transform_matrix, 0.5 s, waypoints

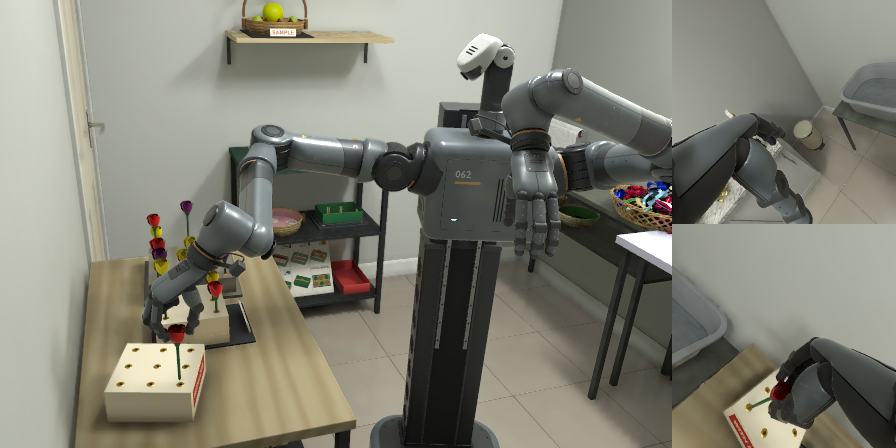R 495 -642 197, -5 -2 -100, 41 -91 0, 28, tips 17 22 124, 25 65 124, 6 67 124, -14 43 56. L 526 -53 431, 0 0 -100, -100 0 0, 96, tips 17 13 122, 29 -106 123, 6 -107 125, -18 -107 121. Base. Camera 1461 -362 828, -92 1 -39, -1 100 4
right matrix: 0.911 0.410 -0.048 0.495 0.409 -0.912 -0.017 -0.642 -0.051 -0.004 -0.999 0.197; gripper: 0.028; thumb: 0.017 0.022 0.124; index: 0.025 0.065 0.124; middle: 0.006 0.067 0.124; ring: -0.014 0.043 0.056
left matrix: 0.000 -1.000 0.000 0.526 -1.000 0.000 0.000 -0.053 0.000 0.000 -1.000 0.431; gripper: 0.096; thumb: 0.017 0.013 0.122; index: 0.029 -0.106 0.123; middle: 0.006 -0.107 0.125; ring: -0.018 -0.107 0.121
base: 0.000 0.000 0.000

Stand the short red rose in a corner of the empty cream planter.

right matrix: 0.911 0.410 -0.050 0.494 0.409 -0.912 -0.018 -0.642 -0.053 -0.005 -0.999 0.184; gripper: 0.013; thumb: 0.018 0.033 0.122; index: 0.025 0.060 0.123; middle: 0.006 0.063 0.123; ring: -0.013 0.043 0.056
left matrix: 0.000 -1.000 0.000 0.526 -1.000 0.000 0.000 -0.053 0.000 0.000 -1.000 0.430
